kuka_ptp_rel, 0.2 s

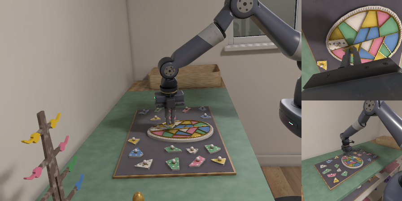R joints -5 57 65 -10 57 91, 623 21 69, 2 -14 -99, -99 -16 0, 11. Torso joints 478. Base. Camera 582 1128 484, 10 -95 -28, -99 -8 -8

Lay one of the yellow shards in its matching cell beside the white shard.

PTP_REL {A1 -0.33, A2 0.26, A3 1.25, A4 -0.17, A5 -1.07, A6 3.00}
GRIP(0.0)
